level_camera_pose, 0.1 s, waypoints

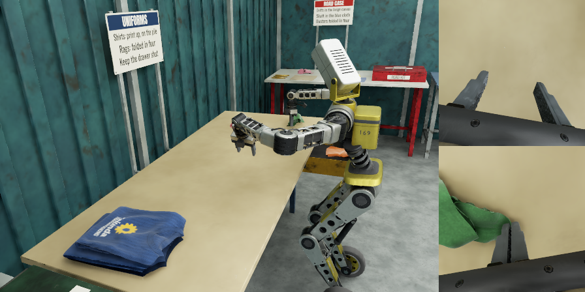R 450 780 2276, 1 100 3, 7 3 -100, 2. L 97 669 1582, 14 89 44, 88 9 -47, 69. Base. Camera 1620, -2 37 93, 100 5 0
R612695819501600503507503400002 L524667646514589544588509453069 B500500500

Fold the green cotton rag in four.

R608692813501600499512499401001 L524667645514589544588509453069
